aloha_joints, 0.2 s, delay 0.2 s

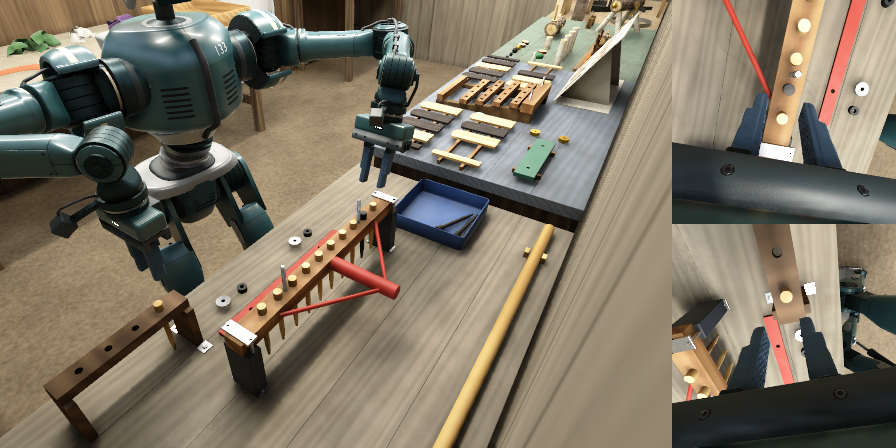R joints 111 69 -108 122 -83 87 -48, 376 -289 218, 1 1 -100, -99 -17 -1, 30. L joints 94 47 -88 100 102 -77 -27, 480 148 238, 6 -32 -95, -98 -18 0, 30. Torso joints 380. Base. Camera 953 -438 702, -56 56 -61, 71 70 -1
[1.639, 0.823, -1.538, 1.752, 1.782, -1.349, -0.473, 0.28, 1.939, 1.208, -1.885, 2.125, -1.446, 1.516, -0.845, 0.28, 0.380, 0.000, 0.000, 0.000]

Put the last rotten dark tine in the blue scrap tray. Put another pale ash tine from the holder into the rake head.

[1.553, 0.820, -1.555, 1.798, 1.715, -1.238, -0.442, 0.28, 1.840, 1.234, -1.932, 2.135, -1.558, 1.429, -0.857, 0.28, 0.381, 0.000, 0.000, 0.000]
